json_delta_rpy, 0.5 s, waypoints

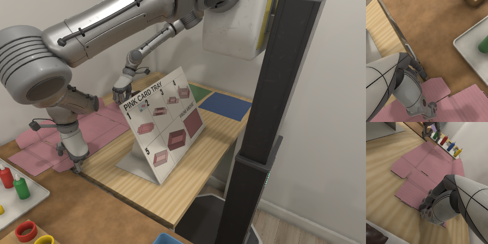R 578 -19 19, 0 0 -100, -2 100 0, 0, tips 17 43 133, 26 54 135, 6 54 135, -11 55 131. L 443 420 20, 53 1 -85, 85 1 53, 42, tips 12 -11 131, 16 -91 132, 7 -47 80, -11 -44 71. Base. Camera -196 785 630, 40 -74 -54, -86 -51 7

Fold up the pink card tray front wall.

{"right": {"position": {"x": 0.4, "y": -1.3, "z": -2.5}, "rotation": {"roll": -0.2, "pitch": -0.1, "yaw": 0.0}, "thumb": {"thumb_x": 0.3, "thumb_y": 2.4, "thumb_z": -0.5}, "index": {"index_x": -1.0, "index_y": -1.2, "index_z": 0.0}, "middle": {"middle_x": 1.0, "middle_y": -0.3, "middle_z": -0.3}, "ring": {"ring_x": 0.0, "ring_y": 0.6, "ring_z": 0.0}}, "left": {"position": {"x": 12.2, "y": -0.3, "z": -9.0}, "rotation": {"roll": 0.0, "pitch": -0.1, "yaw": 0.0}, "thumb": {"thumb_x": 0.4, "thumb_y": -0.3, "thumb_z": -0.5}, "index": {"index_x": 0.1, "index_y": 0.7, "index_z": -0.5}, "middle": {"middle_x": 0.0, "middle_y": -0.3, "middle_z": -0.2}, "ring": {"ring_x": 0.0, "ring_y": 0.0, "ring_z": 0.1}}, "base": {"forward": 0.1, "left": 0.1, "turn_left": 0.0}}
